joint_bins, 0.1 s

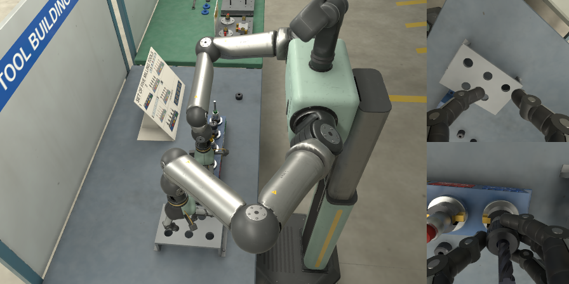R joints 84 9 -108 99 -71 -8 81, 426 13 142, -1 1 -100, -14 99 2, 31, tips 0 -20 144, 23 12 144, 0 29 147, -23 13 144. L joints 121 63 -122 118 -80 10 -7, 452 350 315, 1 0 -100, 85 52 1, 32, tips 0 26 145, 23 -103 129, 0 -24 146, -23 -102 129. Torso joints 895. Base. Camera 259 892 1346, 9 -65 -75, -99 -9 -5

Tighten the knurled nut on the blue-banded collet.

126 129 131 128 125 126 127 33 128 128 128 128 130 129 128 127 127 128 126 127 128 128 128 128 128 128 128 65 128 128 128 128 128 128 128 128 128 128 128 128 128 128 128 128
